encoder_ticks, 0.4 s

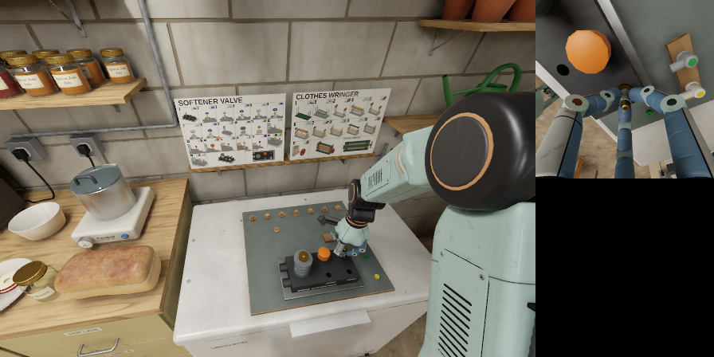R joints 14 20 118 3 35 43, 399 -105 91, 0 0 -100, 51 -86 0, 12, tips 0 -13 147, 13 7 147, -13 7 147. Torso joints 291. Base. Camera 56 197 704, 77 -12 -63, -15 -99 0
2210,2280,3393,2080,2445,2539,12,0,-13,147,13,7,147,-13,7,147,291,0,0,2048

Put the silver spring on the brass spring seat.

2214,2255,3369,2077,2493,2540,33,0,-24,147,21,12,147,-21,13,147,291,0,0,2048
